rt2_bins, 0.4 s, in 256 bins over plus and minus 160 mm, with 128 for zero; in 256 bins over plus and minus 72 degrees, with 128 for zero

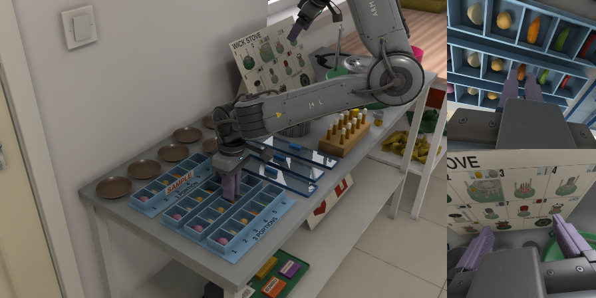R 349 -277 255, 48 -7 -87, 8 -99 12, 94. L 170 349 46, -1 0 -100, 8 -100 0, 15. Base. Camera -356 1075 739, 51 -67 -53, -80 -60 0

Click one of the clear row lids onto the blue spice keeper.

0 128 128 128 128 128 128 0 128 128 111 128 128 128 215 128 128 128
